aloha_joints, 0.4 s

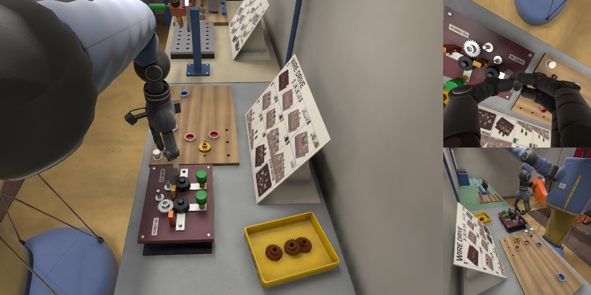R joints 120 35 -115 125 -70 16 80, 615 -132 143, 0 1 -100, -14 99 1, 9, tips 0 -19 158, 15 9 157, -15 17 161. Torso joints 609. Base. Camera 590 -725 730, 21 67 -71, 96 -29 1
[2.099, 0.608, -2.009, 2.190, -1.217, 0.272, 1.400, 0.06, 0.000, -0.019, 0.158, 0.015, 0.009, 0.157, -0.015, 0.017, 0.161, 0.609, 0.000, 0.000, 0.000]

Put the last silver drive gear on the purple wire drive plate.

[2.081, 0.709, -2.045, 2.259, -1.239, 0.211, 1.567, 0.00, 0.000, -0.012, 0.155, 0.015, 0.009, 0.157, -0.015, 0.006, 0.156, 0.609, 0.000, 0.000, 0.001]
